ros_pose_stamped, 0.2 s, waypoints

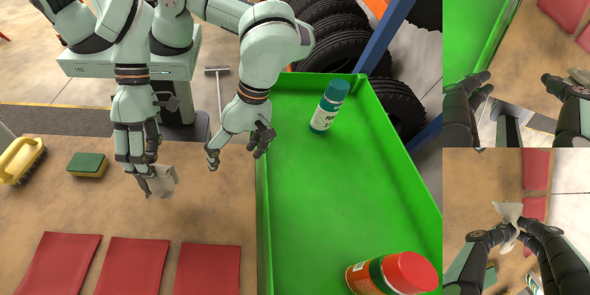R 640 241 951, 49 0 -87, 87 -11 49, 0, tips 0 -11 176, 15 7 178, -15 7 178. L 569 436 908, 11 -14 -98, 55 -81 18, 100, tips 0 62 177, 15 -60 178, -15 -60 178. Camera 872 433 1345, -60 -6 -80, -8 100 -2
right_pose: {position: {x: 0.6395, y: 0.2411, z: 0.9510}, orientation: {x: 0.722, y: 0.644, z: 0.190, w: 0.167}}
right_gripper: {position: 0.0000}
right_thumb: {thumb_x: 0.0000, thumb_y: -0.0105, thumb_z: 0.1759}
right_index: {index_x: 0.0152, index_y: 0.0071, index_z: 0.1778}
right_middle: {middle_x: -0.0152, middle_y: 0.0067, middle_z: 0.1777}
left_pose: {position: {x: 0.5686, y: 0.4365, z: 0.9077}, orientation: {x: 0.952, y: 0.293, z: 0.034, w: 0.085}}
left_gripper: {position: 0.0995}
left_thumb: {thumb_x: 0.0000, thumb_y: 0.0619, thumb_z: 0.1770}
left_index: {index_x: 0.0152, index_y: -0.0604, index_z: 0.1781}
left_middle: {middle_x: -0.0152, middle_y: -0.0598, middle_z: 0.1785}

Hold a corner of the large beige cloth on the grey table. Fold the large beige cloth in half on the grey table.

right_pose: {position: {x: 0.6436, y: 0.2420, z: 0.9529}, orientation: {x: 0.665, y: 0.693, z: 0.200, w: 0.193}}
right_thumb: {thumb_x: 0.0000, thumb_y: 0.0163, thumb_z: 0.1609}
right_index: {index_x: 0.0152, index_y: -0.0139, index_z: 0.1669}
right_middle: {middle_x: -0.0152, middle_y: -0.0151, middle_z: 0.1667}
left_pose: {position: {x: 0.5684, y: 0.4360, z: 0.9084}, orientation: {x: 0.951, y: 0.297, z: 0.034, w: 0.084}}
left_gripper: {position: 0.0998}
left_thumb: {thumb_x: 0.0000, thumb_y: 0.0622, thumb_z: 0.1770}
left_index: {index_x: 0.0152, index_y: -0.0614, index_z: 0.1785}
left_middle: {middle_x: -0.0152, middle_y: -0.0601, middle_z: 0.1785}
